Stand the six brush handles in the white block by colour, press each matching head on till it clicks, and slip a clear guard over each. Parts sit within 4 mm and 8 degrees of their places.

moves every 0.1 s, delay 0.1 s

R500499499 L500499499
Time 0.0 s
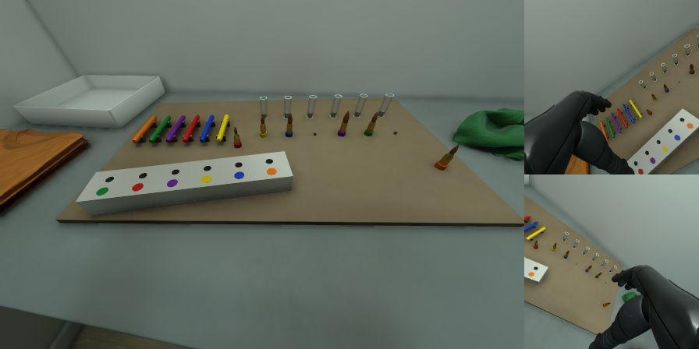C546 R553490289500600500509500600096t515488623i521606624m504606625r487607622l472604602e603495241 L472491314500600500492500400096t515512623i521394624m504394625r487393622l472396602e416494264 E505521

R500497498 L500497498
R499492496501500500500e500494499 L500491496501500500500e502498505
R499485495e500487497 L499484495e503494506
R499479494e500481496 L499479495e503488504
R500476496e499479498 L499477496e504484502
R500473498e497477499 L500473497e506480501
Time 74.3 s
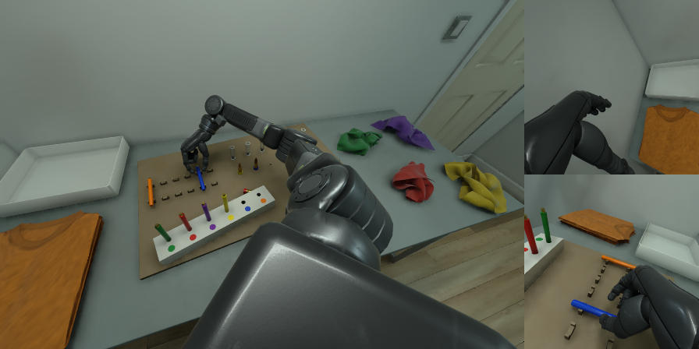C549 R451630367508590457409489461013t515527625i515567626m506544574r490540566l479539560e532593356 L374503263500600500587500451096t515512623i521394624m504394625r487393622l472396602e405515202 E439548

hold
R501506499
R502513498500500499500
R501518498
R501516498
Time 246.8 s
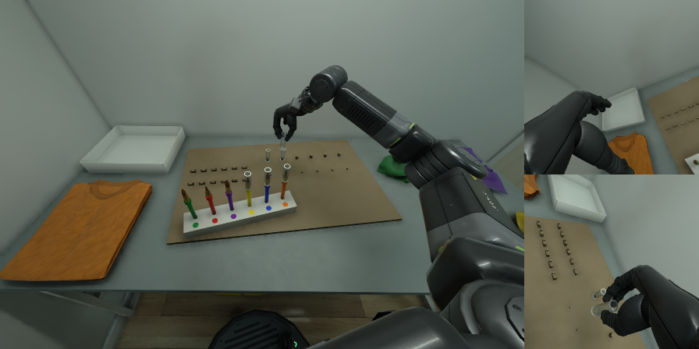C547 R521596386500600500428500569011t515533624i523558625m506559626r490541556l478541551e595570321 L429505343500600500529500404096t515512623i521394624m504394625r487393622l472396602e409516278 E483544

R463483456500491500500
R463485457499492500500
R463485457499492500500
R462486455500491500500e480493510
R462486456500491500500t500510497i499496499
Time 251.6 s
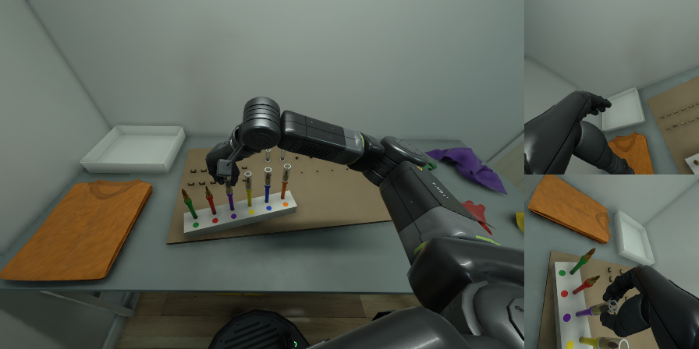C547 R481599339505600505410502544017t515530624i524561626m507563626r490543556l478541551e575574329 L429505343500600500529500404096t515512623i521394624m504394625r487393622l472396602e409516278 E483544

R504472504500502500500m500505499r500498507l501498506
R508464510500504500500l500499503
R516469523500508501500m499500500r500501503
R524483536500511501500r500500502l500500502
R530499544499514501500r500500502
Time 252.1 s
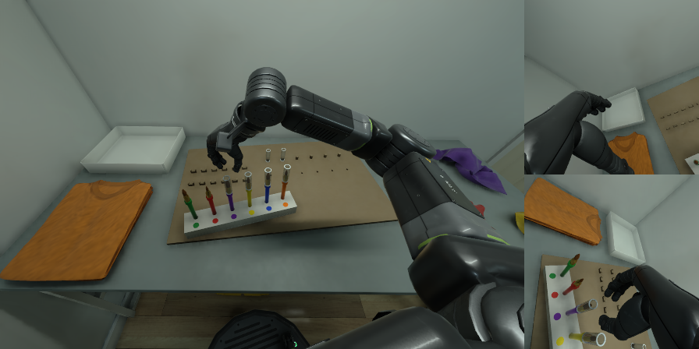C547 R484587344505600505413502549029t515525624i524569626m507569625r490541563l478540556e576567330 L429505343500600500529500404096t515512623i521394624m504394625r487393622l472396602e409517278 E483544

R532509546499514501500
R531517544500514501500r500499501l500500502
R529520543500514501500r500499501
R528523542500514501500
R528524542500514501500l501499501e512507494
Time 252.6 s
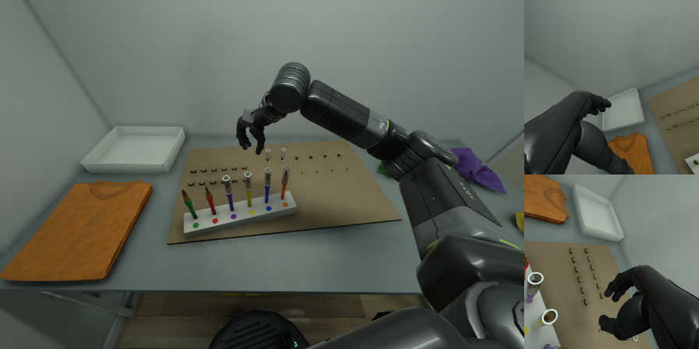C547 R499592366504600502427501569029t515525624i524569626m506569625r490540566l478540559e585569326 L429505343500600500529500404096t515512623i521394624m504394625r487393622l472396602e409517278 E483544

R528525541500514501500
R528526542501515501500
R527526540500514501500
R527526540500514501500
R527527540500514501500
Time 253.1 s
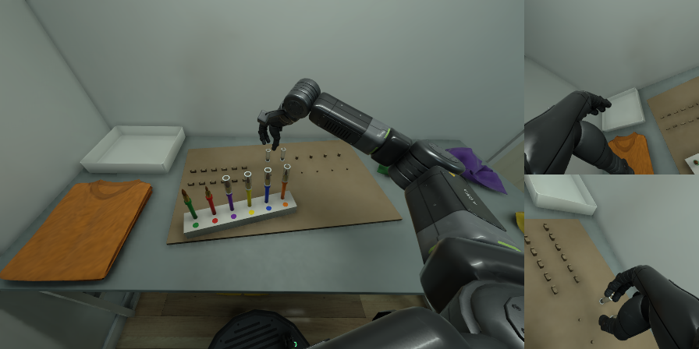C547 R513605388502600501446501584029t515525624i524569626m506569625r490540566l479539560e589573324 L429505343500600500529500404096t515512623i521394624m504394625r487393622l472396602e409516278 E483544

R526527540501514501500
R524527537501512501500
R522525533501510501500
R515520523500506500500
R508514513500503500500
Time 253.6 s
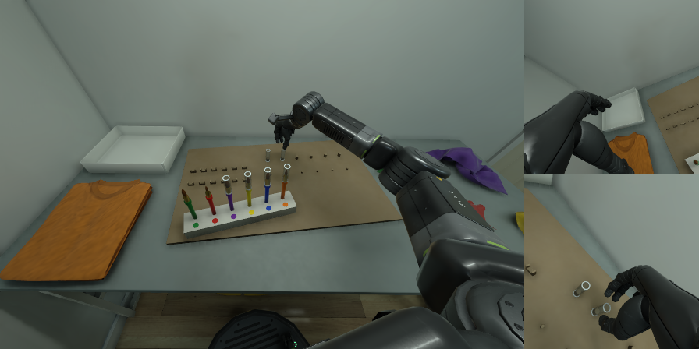C547 R526619407500600500466500594029t515525624i524569626m506569625r490540566l479539560e585578324 L429505343500600500529500404096t515512623i521394624m504394625r487393622l472396602e409516278 E483544

R503506504501501500500
hold
hold
R499498499
hold
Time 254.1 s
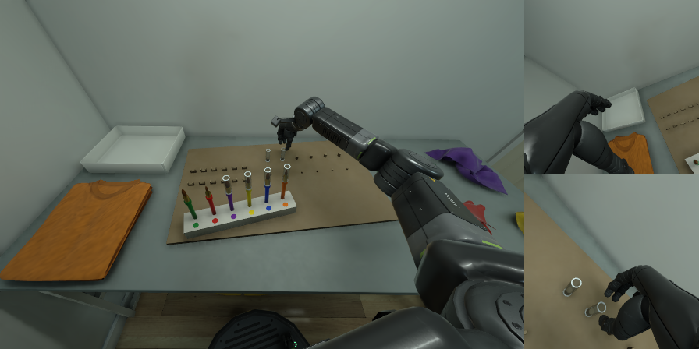C547 R528623411500600500468500595029t515525624i524569626m506569625r490540566l479539560e584579325 L429505343500600500529500404096t515512623i521394624m504394625r487393622l472396602e409516278 E483544

R498500499
R498504499
R498510499
R499516499500499500500
R499517499e498504500
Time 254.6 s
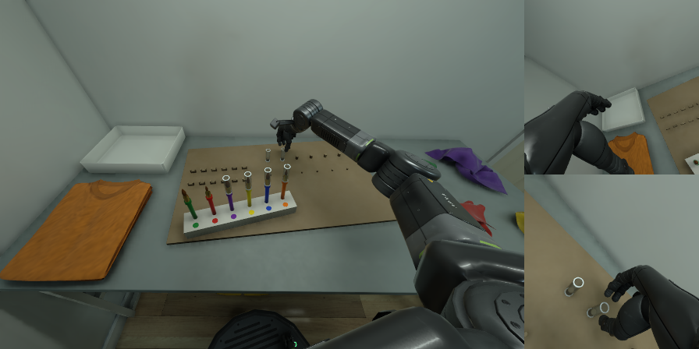C547 R528626411500600500468500595029t515525624i524569626m506569625r490540566l479539560e583580325 L429505343500600500529500404096t515512623i521394624m504394625r487393622l472396602e409516278 E483544

R499513498
R499507499
hold
hold
hold
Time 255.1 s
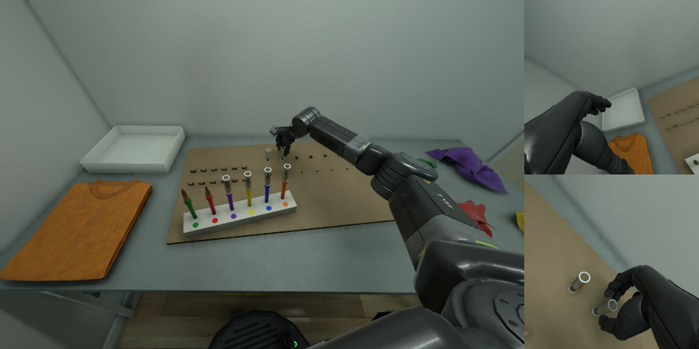C547 R528631411500600500468500595029t515525624i524569626m506569625r490540566l479539560e583581324 L429505343500600500529500404096t515512623i521394624m504394625r487393622l472396602e409516278 E483544

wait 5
Rt500505500i500494500m500495500
R499499499
Rt500505500i500494500m500495500
Rt500504500i499494500m500495500
R500499498t500504500i500494500m500495500
Rt500504500i500494500m500495500
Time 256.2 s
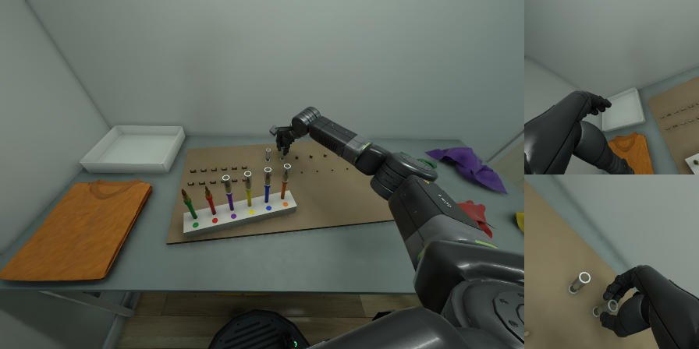C547 R527631411500600500468500595017t515530624i524562626m506563625r490540566l479539560e582581324 L429505343500600500529500404096t515512623i521394624m504394625r487393622l472396602e409516278 E483544

Rt499500500i500494500m500499500
R500499499t500503499i499498499m500499499
Rt501508497i499497498m500497498r500500498l500501498
R500498499t501512497i499497498m500495498r500500497l500500497
R499491499t501508498m500496499l501500497
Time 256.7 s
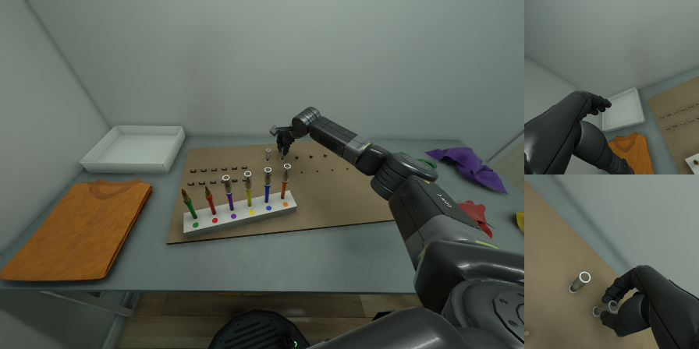C547 R527631411500600500468500595012t515532624i524557626m506561625r490540566l479539559e583581324 L429505343500600500529500404096t515512623i521394624m504394625r487393622l472396602e409516278 E483544

R499482499r500500497l501500497
R498472497m500495498r500500497
R496466493r500500497l500500498
R487461483500497500500t500508498r500500497l500500498
R478459473500494500500l500500498
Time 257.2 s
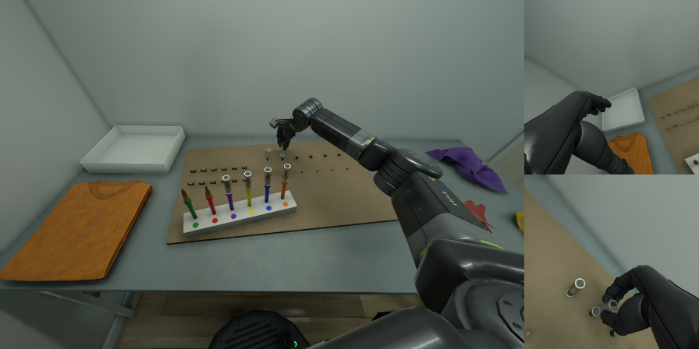C547 R527622410500600500468500595011t516533624i524557625m506561625r490540561l479539555e584578325 L429505343500600500529500404096t515512623i521394624m504394625r487393622l472396602e409516277 E483544

R472462465500492500500r500501497l500501498
R469465461500492500500t500509497i499495498m500495498l500501498
R468470459499491500500t500511497m500494498e500489502
R467471458499491500500r499501499l500501499
R467473458500491500500
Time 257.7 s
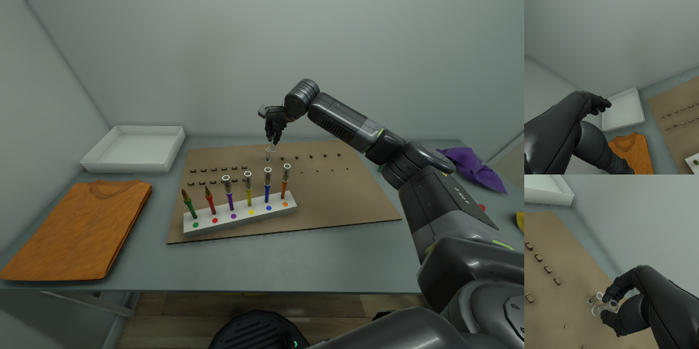C547 R514605394500600500456499590011t515533624i524557625m506560625r491540557l479540552e586573325 L429505343500600500529499404096t515512623i521394624m504394625r487393622l472396602e409516278 E483544

R466475457500491500500t501510497m500494497r499501499l500501499
R465476457500491500500
R465477457499492500500
R466477457499492500500r500502499
R466478456499491500500e480489508
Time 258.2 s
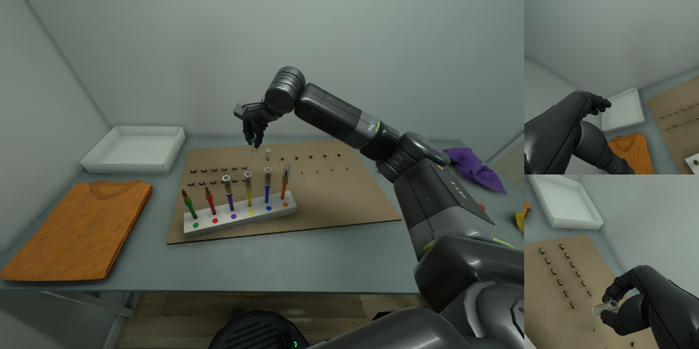C547 R497593373500600501443499582010t516533624i524557625m506560625r490541556l478542551e581570328 L429505343500600500529499404096t515512623i521394624m504394625r487393622l472396602e409517278 E483544

R466479456500491500500
R465480455500491500500
R465482455500491500500
R464484455500491500500
R466490457499493500500
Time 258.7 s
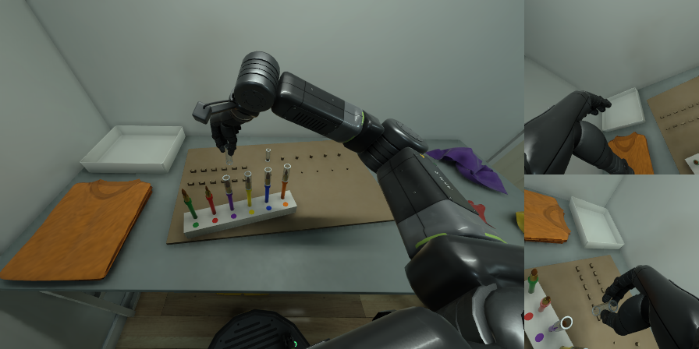C547 R479583351500600500431500573010t516533624i524557625m506560625r490543556l478542551e569565332 L429505343500600500529500404096t515512623i521394624m504394625r487393622l472396602e409516278 E483544

R469496460499494500500
R479504472
R489509485500498500500
R497507495
hold
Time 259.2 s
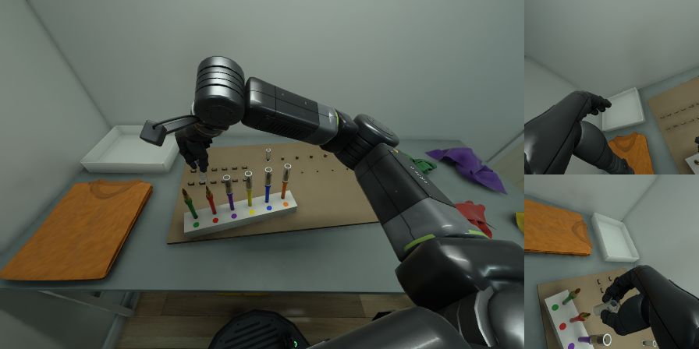C547 R467582335500600500425500566010t516533624i524557625m506560625r490543556l478542551e557564333 L429505343500600500529500404096t515512623i521394624m504394625r487393622l472396602e410516278 E483544

R501499499
hold
R501499499
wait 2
R502500500
hold
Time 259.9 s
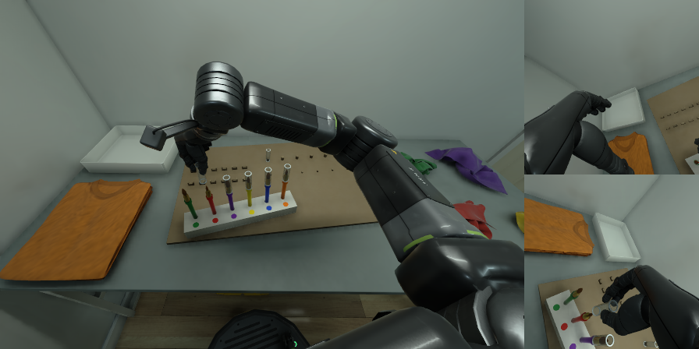C547 R466583335500600500425500566010t516533624i524557625m506560625r490543556l478542551e557564333 L429505343500600500529500404096t515512623i521394624m504394625r487393622l472396602e410516278 E483544

hold
hold
R501502498501500498500
R501505498502500496500
R500510498
R500514499
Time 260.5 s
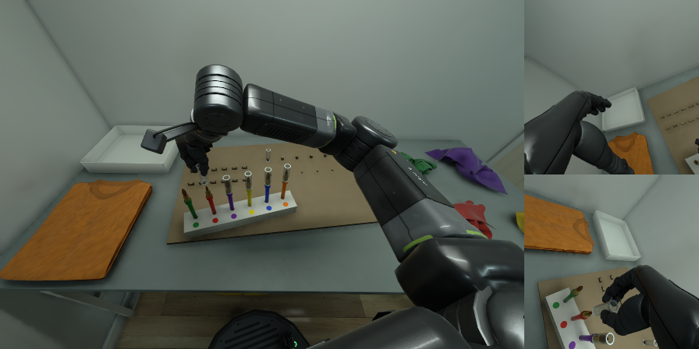C547 R467585335503600501425501566010t516533624i524557625m506560625r490543556l478542551e557564333 L429505343500600500529500404096t515512623i521394624m504394625r487393622l472396602e410516278 E483544

R501517499e504507499
R501518499
R501516499
R500516499
R500513499
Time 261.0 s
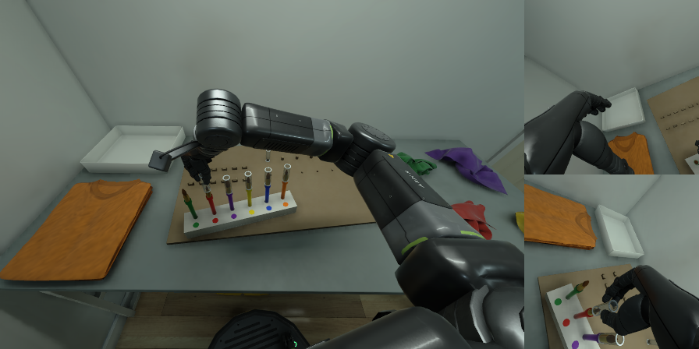C547 R467593335504600501425502566010t516533624i524557625m506560625r490543556l478542551e558568332 L429505343500600500529500404096t515512623i521394624m504394625r487393622l472396602e410516278 E483544

R500511499
R501510499
R501509499t500511496i499496499
hold
hold
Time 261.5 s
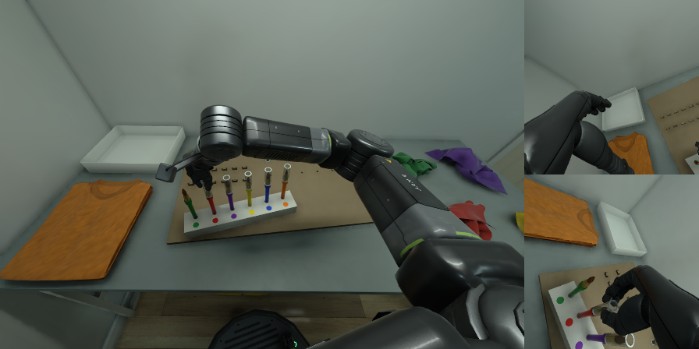C547 R467599335504600501425502566010t516533624i524557625m506560625r490543556l478542551e558571332 L429505343500600500529500404096t515512623i521394624m504394625r487393622l472396602e410516278 E483544

R500500499
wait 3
R501499499t500505499i499498499m500497499
Rt500501500i500500501m500499500
Rt500499500i500501500m500501500
Rt500499500i500502500m500502500
Rt500498500i500502500m500503500
R500497500t500498500i500503500m500503500
R500491500t500493500i500510500m500507500r500498504l500499503
R501483500t500495500m500505500r500499504
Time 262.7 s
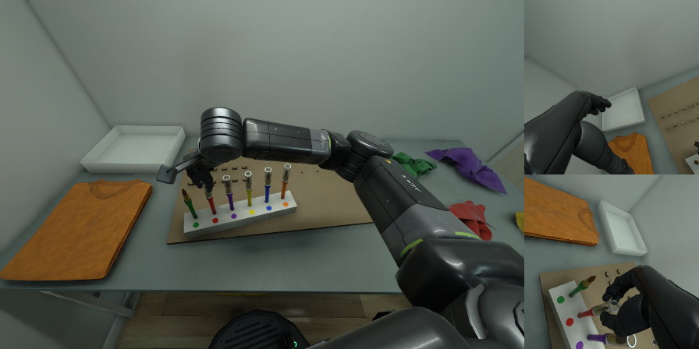C547 R467599335504600501425502566017t516530624i524560626m506563625r490543556l478542551e559572332 L429505343500600500529500404096t515512623i521394624m504394625r487393622l472396602e410516278 E483544

R504471503501501500500r500498507l501498506
R508464510500503500500
R515469525500505500500r500500504l500500503
R524483538500508500500r500500502l500500502
R529500545500509501500r500500502l500500502
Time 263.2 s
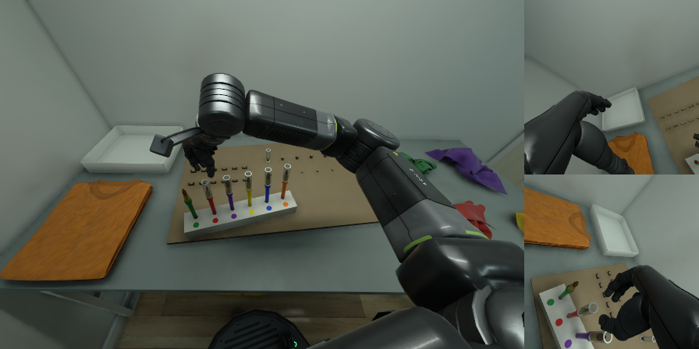C547 R470586340504600502428502569029t515525624i524569626m506568625r490541563l479539557e559565333 L429505343500600500529500404096t515512623i521394624m504394625r487393622l472396602e410516278 E483544

R530510547500509501500e529506496
R530517547500509501500r500500502e525506496
R528520545500509501500
R527523543501510501500
R526524542501510501500
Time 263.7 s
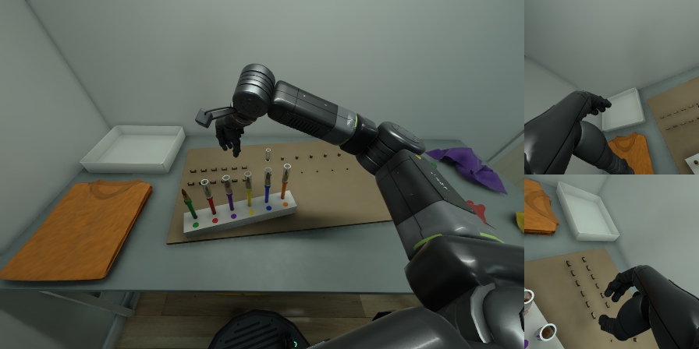C547 R484591363503600500439501579029t515525624i524569626m506568625r490541566l478539559e572567331 L429505343500600500529499404096t515512623i521394624m504394625r487393622l472396602e409516278 E483544

R527525543501509501500
R527526543500509501500r500499500
R527525542500509500500
R527526542500510500500
R526526541501510501500
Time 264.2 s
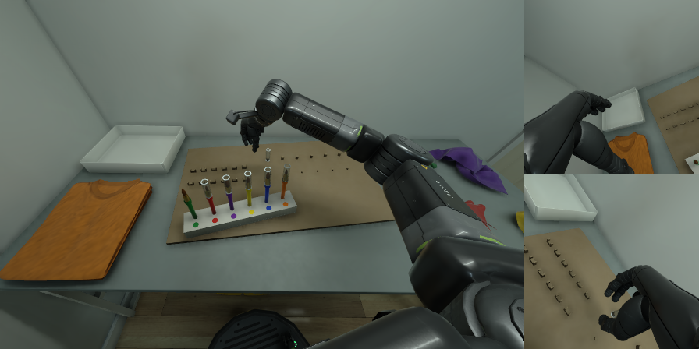C547 R497605385501600500453501588029t515525624i524569626m506568625r490540566l478539559e577573329 L429505343500600500529500404096t515512623i521394624m504394625r487393622l472396602e409516278 E483544

R525527540501509501500
R523526538501508501500e493505500
R520526534501506500500
R514520524501504500500
R508515513
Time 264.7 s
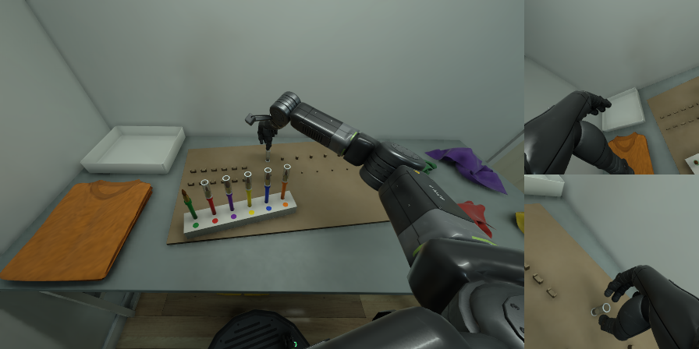C547 R509619405500600500466500594029t515525624i524569626m506568625r490540566l478539559e575577328 L429505343500600500529500404096t515512623i521394624m504394625r487393622l472396602e409516278 E483544

R503506505
hold
L500499498
hold
hold
hold
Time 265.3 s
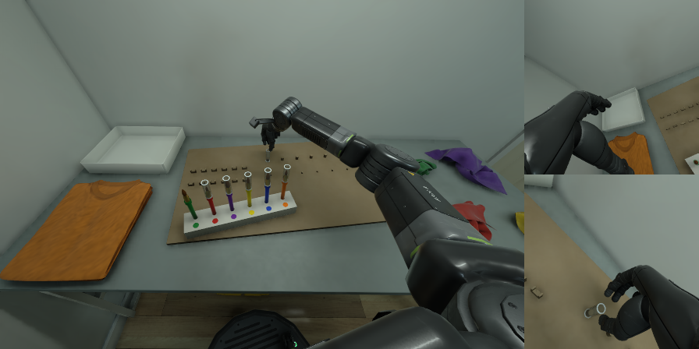C547 R512623409500600500468500595029t515525624i524569626m506568625r490540566l478539559e573578328 L429505343500600500529500404096t515512623i521394624m504394625r487393622l472396602e409517278 E483544

hold
R498498498
hold
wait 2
R500502499
R500507498
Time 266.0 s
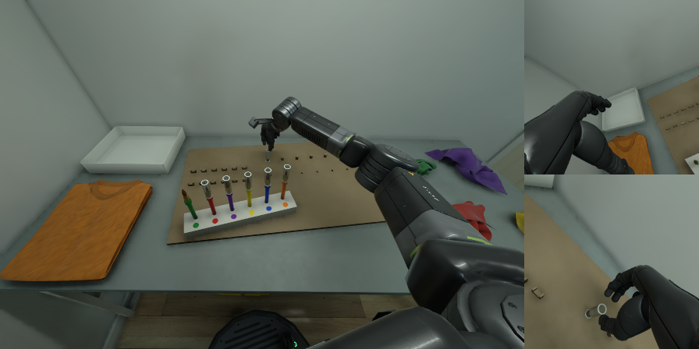C547 R511623409500600500468500595029t515525624i524569626m506568625r490540566l478539559e573578328 L429506343500600500529500404096t515512623i521394624m504394625r487393622l472396602e409517278 E483544

R500514498500501501500
R500518498
R500517499
R500512499
hold
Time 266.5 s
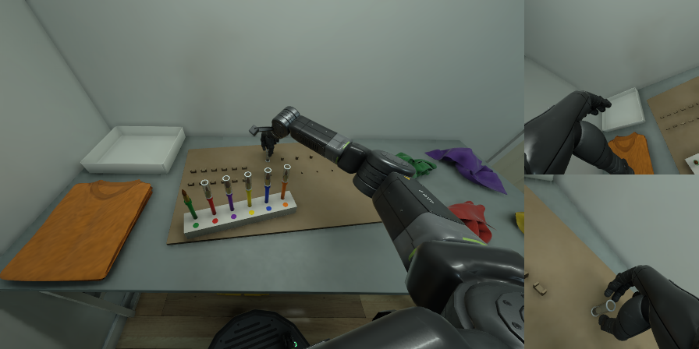C547 R511631409499600500469500595029t515525624i524569626m506568625r490540566l478539559e573581327 L429506343500600500529500404096t515512623i521394624m504394625r487393622l472396602e409517278 E483544

hold
hold
R500500499t500502500i500496500m500498500
Rt500504500i500494500m500495500
Ri500494499
Rt499504500i500494499m500495500
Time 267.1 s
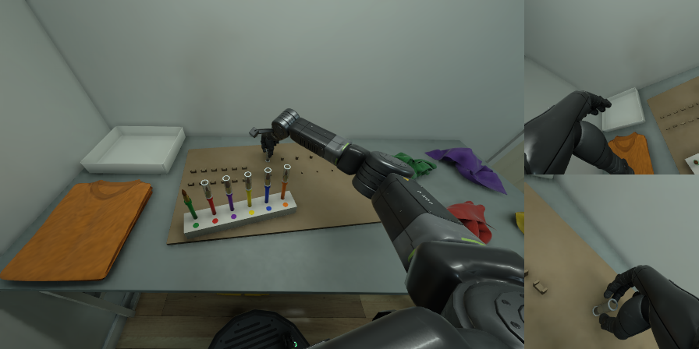C547 R511632409500600500469500595022t516528624i524565626m506565625r490540566l478539559e573582327 L429505343500600500529500404096t515512623i521394624m504394625r487393622l472396602e409517278 E483544

R500499498t499503500i500494500m500495500
Rt500503500i500496500m500495500
Rt500503500i499496500m500495500
Rt500499500i499495500m500501500
Rt500501500i499500500m500499500
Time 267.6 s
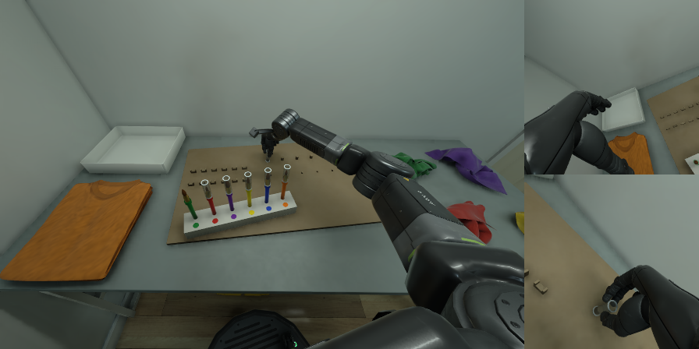C547 R511632409499600500469500595013t515531624i524558625m506560626r490540566l478539559e573582327 L429505343500600500529500404096t515512623i521394624m504394625r487393622l472396602e409517278 E483544

R500498499t501506498i500499499m500497498r500500499
R500492499t501510497i499498498m500495498r500500497l501500497
R500483499t501508498
R499473497500499500500i499496499r500500497
R496466494r500500497l501501498
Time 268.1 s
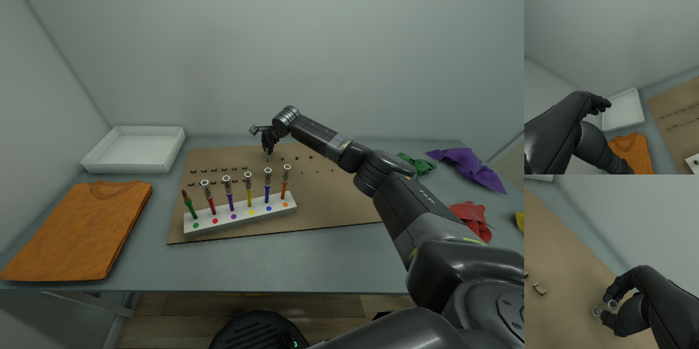C547 R511628409500600500469500595012t515532624i523559625m506559625r490540564l479539557e573581327 L429506343500600500529500404096t515512623i521394624m504394625r487393622l472396602e409517278 E483544

R488462484500495500500r500500497l501501498e505484504
R480462473500492500500r500500497l500500498
R474464464500489500500t500507498r500500497l500500498
R471468460499487500500t500509498l500500498
R469472458499486500500i499495498m499495498r500501498l500501498
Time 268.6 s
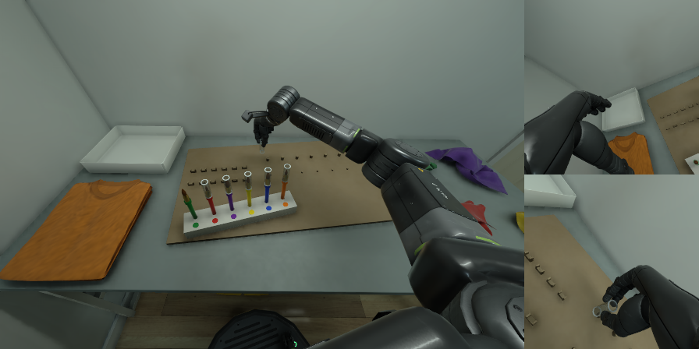C547 R503610397499600500457499590012t515532624i523558625m506559625r490540559l479540553e576575328 L429505343500600500529500404096t515512623i521394624m504394625r487393622l472396602e409516278 E483544

R468474458500487500500t500511497m499494498r500501498
R468477457500487500500l500501499
R468478457499487500500t501509497i500496499m500495498r500501499l500501499e490492504
R468479456499486500500t501510497e488491504
R467479456500486500500t500507498i500497499m500496498r499501499e484491505
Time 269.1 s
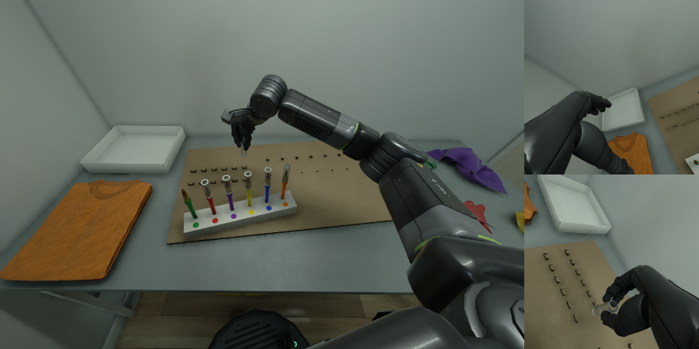C547 R487599377500600500438500578011t515532624i524558625m506559625r490541557l478542551e574572330 L429505343500600500529499404096t515512623i521394624m504394625r487393622l472396602e409516278 E483544

R467481455500486500500r499502499e483494504
R468481455500487500500e479492505
R468481455499487500500
R467482455499487500500
R467482455500487500500
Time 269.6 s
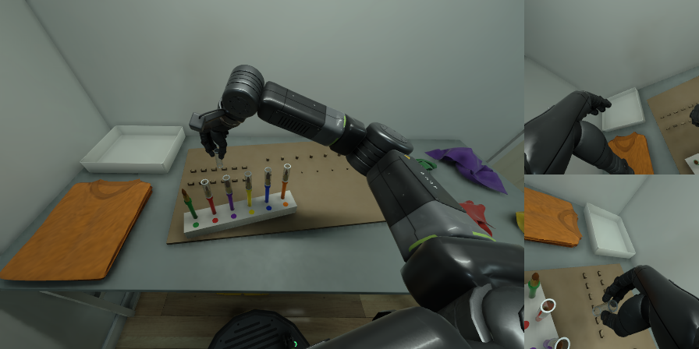C547 R471590355500600500421500561011t515532624i524558625m506559625r490543556l478542551e566567332 L429505343500600500529499404096t515512623i521394624m504394625r487393622l472396602e409516278 E483544

R468483456500487500500
R469485457500488501500
R472488462500491501500
R480494471500495500500
R488499481
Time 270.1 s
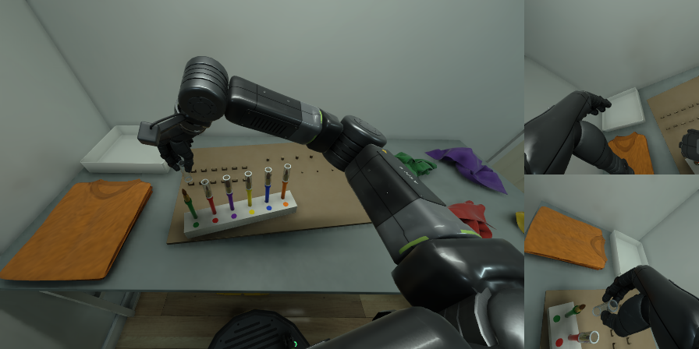C547 R455583334500600500411500545011t515532624i524558625m506559625r490543556l478542551e551564333 L429505343500600500529500404096t515512623i521394624m504394625r487393622l472396602e410516278 E483544

R495501491499499500500
hold
R501499499
hold
hold
hold
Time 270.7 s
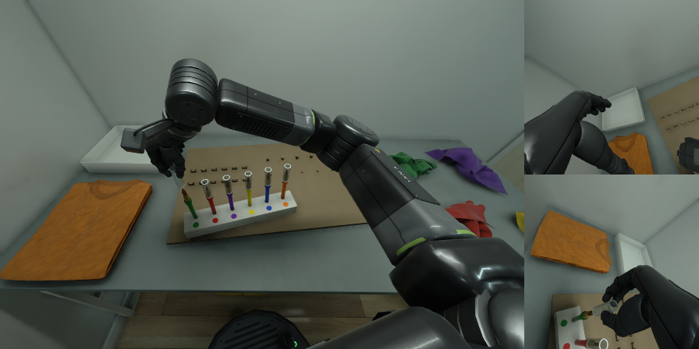C547 R453583331500600499410500544011t515532624i524558625m506559625r490543556l478542551e548564332 L429505343500600500529500404096t515512623i521394624m504394625r487393622l472396602e410516278 E483544

hold
R502499500
hold
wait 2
R499503500500500499500
R498508501500500498500
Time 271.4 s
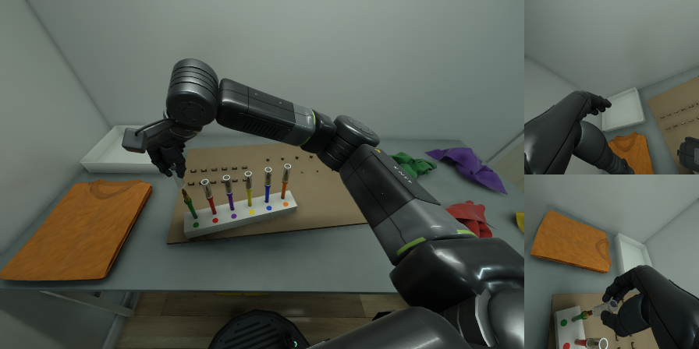C547 R453583331500600499410500544011t515532624i524558625m506559625r490543556l478542551e548564332 L429505343500600500529500404096t515512623i521394624m504394625r487393622l472396602e410516278 E483544

R498513500
R500515500
R501517499
R502517499
R501516499e504507499
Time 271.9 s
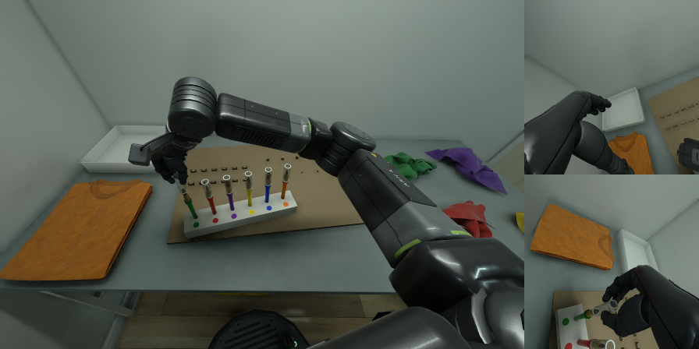C547 R453591331502600499410502544011t515532624i524558625m506559625r490543556l478542551e548567332 L429505343500600500529500404096t515512623i521394624m504394625r487393622l472396602e410516278 E483544

R501516499
R501515499t500508498i499496499
R501513499t500510497m500495498
R501511500i499495498
R501509499
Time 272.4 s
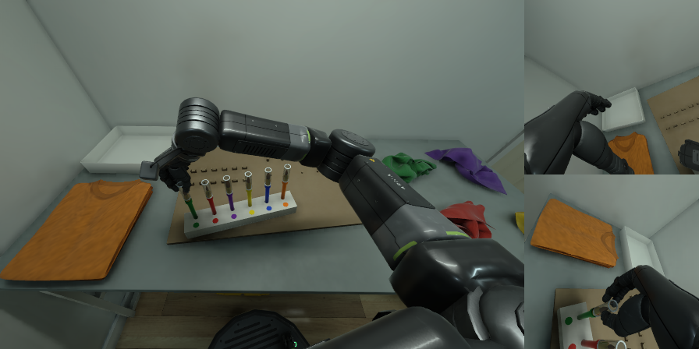C547 R453598332502600499410502544011t515532624i524558625m506559625r490543556l478542551e549571332 L429506344500600500529500404096t515512623i521394624m504394625r487393622l472396602e409517278 E483544

R501505499
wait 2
R501500500t500505499i499498500m500497499
R501499500t500500501i500499500m500499500
Rt500499500i500501500m500501500
Rt500499500i500502500m500502500
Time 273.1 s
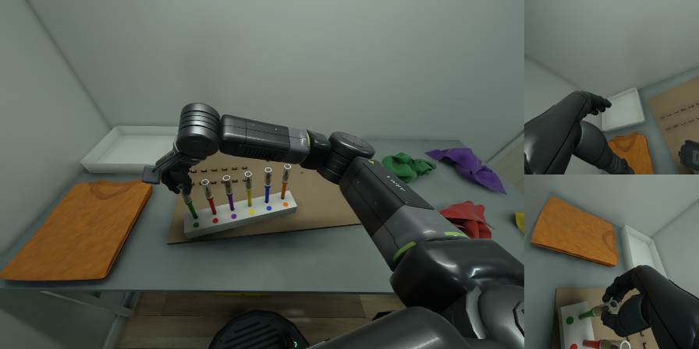C547 R453600332502600499410502544012t514531624i524557625m506559625r490543556l478542551e549572332 L429505343500600500529500404096t515512623i521394624m504394625r487393622l472396602e409517278 E483544

Rt500499499i500503500m500503500
R501498499t500498500i500503500m500503500
R501493499t500493500i500508500m500508500r500499502l501498502
R501486499t501495500i500508500r500498506l500499503
R501474498500499500500i500507500r500499505l501498506
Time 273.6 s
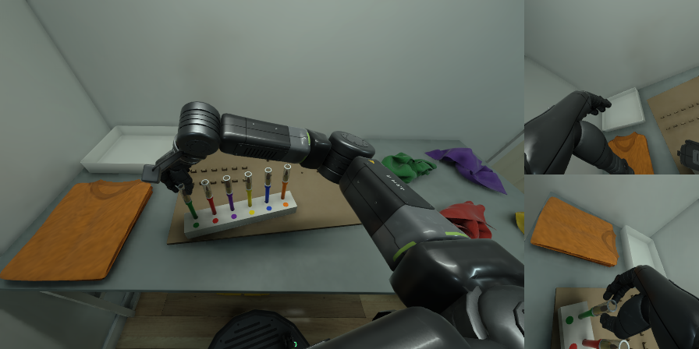C547 R453598332502600499410502544024t514526624i524564625m506566625r490542557l479541552e549572332 L429505343500600500529500404096t515512623i521394624m504394625r487393622l472396602e410517278 E483544

R501464496500498500500r500499503l500500504
R503455491500497501500r500500502l500500502
R505453486500495501500r500500502l500500502
R506454484500495500500r500500502
R505459485500496500500r500500502
